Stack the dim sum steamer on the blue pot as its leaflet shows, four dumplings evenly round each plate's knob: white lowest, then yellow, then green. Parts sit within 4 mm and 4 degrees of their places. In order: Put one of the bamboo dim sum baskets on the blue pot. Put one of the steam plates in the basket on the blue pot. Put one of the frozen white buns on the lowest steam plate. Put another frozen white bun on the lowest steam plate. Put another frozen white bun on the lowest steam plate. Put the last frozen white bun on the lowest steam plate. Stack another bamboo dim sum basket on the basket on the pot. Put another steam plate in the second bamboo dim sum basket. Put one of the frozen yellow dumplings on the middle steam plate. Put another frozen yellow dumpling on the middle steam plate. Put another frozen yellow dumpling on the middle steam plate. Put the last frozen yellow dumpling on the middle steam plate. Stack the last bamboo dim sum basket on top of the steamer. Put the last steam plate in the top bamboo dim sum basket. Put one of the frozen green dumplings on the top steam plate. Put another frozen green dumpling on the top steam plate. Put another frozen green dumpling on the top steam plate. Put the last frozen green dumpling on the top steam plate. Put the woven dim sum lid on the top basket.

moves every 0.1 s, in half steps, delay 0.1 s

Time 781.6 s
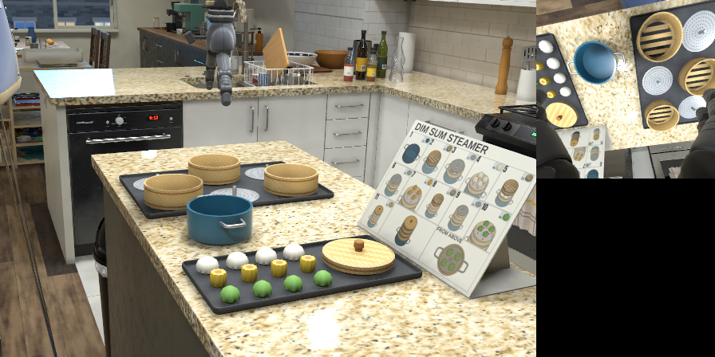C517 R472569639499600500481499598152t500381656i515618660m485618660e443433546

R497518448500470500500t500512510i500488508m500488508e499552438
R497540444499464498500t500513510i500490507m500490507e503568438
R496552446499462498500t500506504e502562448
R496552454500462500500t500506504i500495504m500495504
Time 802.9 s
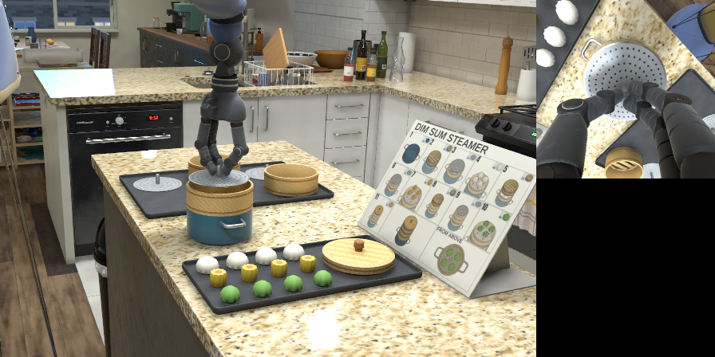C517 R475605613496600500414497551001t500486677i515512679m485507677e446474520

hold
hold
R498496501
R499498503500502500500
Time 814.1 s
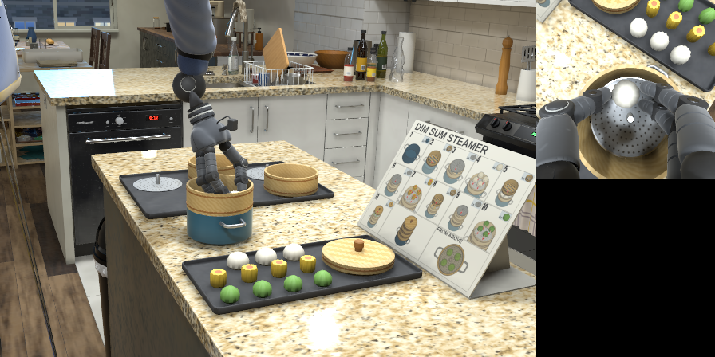C517 R482619608540589477444504418043t500466677i515531678m485532678e457479541

Ri500501500
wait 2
R493474504
R490450503502502499500e490470487
R493430495505508501500e479456468
R495426480511516503500t500499500i500502500m500502500e465458440
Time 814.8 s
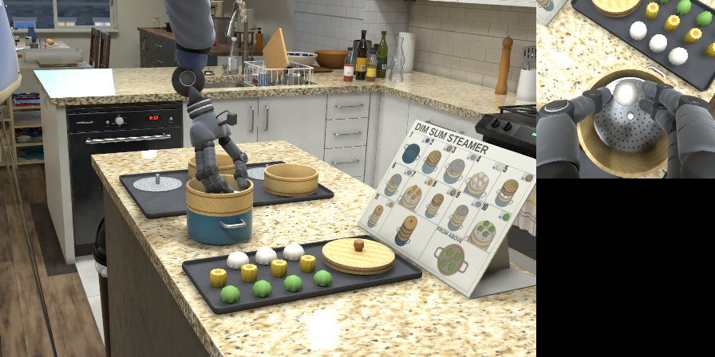C517 R482616609540589478444505418044t500466677i515532678m485532678e456475541

R503446457516524507500e450476406
R508472438518530508500m500501500e442500388
R511496428519534509500e441514395
R511506431519534509500
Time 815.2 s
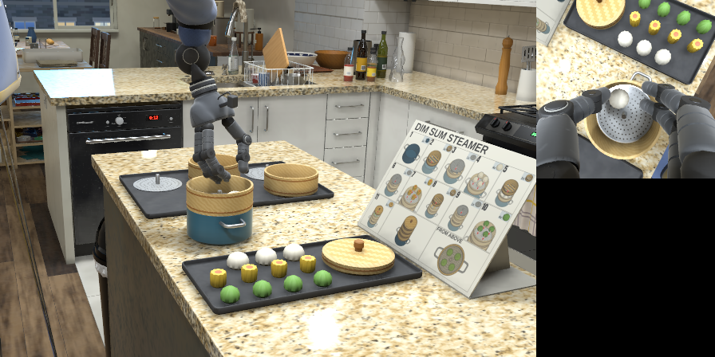C517 R482604601534592481431511429046t500465677i515534678m485534678e447469524

R510512438519534509500
R510514441517534509500
R508518442515534510500
R506522443515534510500
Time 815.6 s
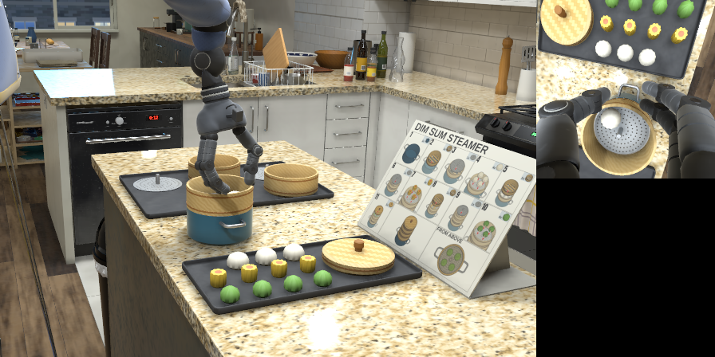C517 R484606588524596486416513447046t500465677i515534678m485534678e437474506

R508526442515534510500e458526448
R508530442513536511500
R510536446514536513500
R507542449513534514500
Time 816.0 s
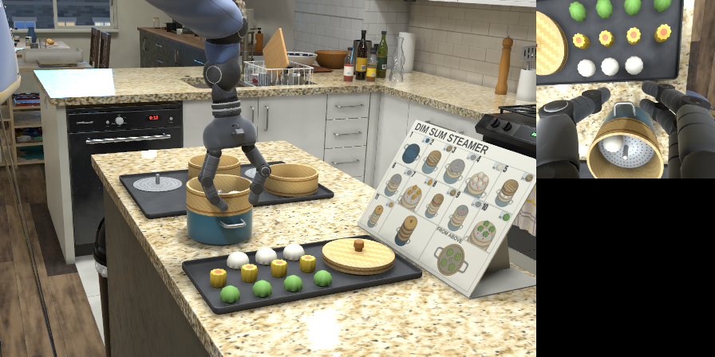C517 R487613574512599493404510475046t500465677i515534678m485534678e429479496

R505552458510532513500
R504556467508530509500e493554488
R502552483506520506500e495556491
R499538494
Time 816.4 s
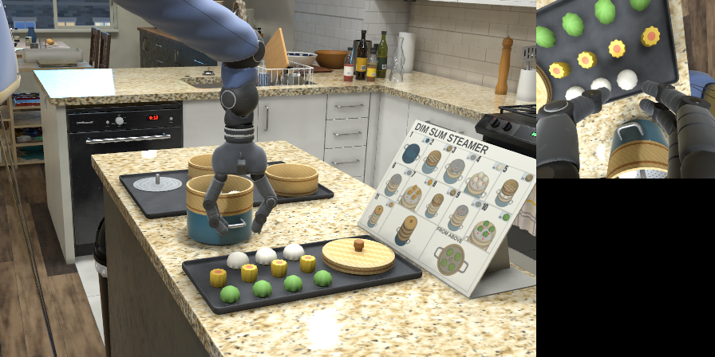C517 R489624565501600499400501500046t500465677i515534678m485534678e426488492

R497520502
hold
hold
hold
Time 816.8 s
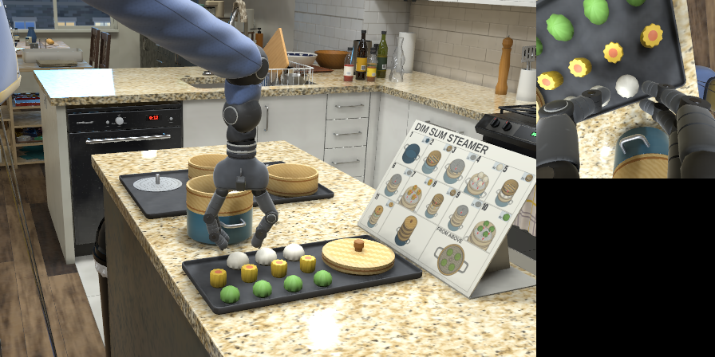C517 R489630564500600500400500503046t500465677i515534678m485534678e425492491

R497512502
R498528504498500501500
R496538505
R498536504
